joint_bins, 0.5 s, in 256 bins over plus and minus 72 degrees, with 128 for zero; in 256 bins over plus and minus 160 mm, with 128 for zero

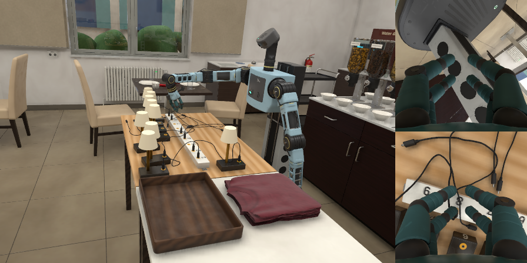R joints 81 29 -79 52 81 -112 -86, 536 -276 915, -35 -12 -93, -33 94 0, 11, tips 18 -14 131, 19 13 131, -19 14 131, -19 -14 131. L joints -6 33 -97 33 7 51 -146, -26 224 473, -10 -77 -63, 66 -53 53, 17, tips 19 17 131, 19 -17 131, -19 -16 131, -19 17 131. Torso joints 667. Base. Camera 966 1540 1465, -29 -89 -36, -96 28 7

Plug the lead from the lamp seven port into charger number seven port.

120 130 128 129 125 138 128 27 128 128 128 128 128 128 128 128 128 128 128 128 128 128 128 128 128 128 128 40 128 128 128 128 128 128 128 128 128 128 128 128 128 128 128 128
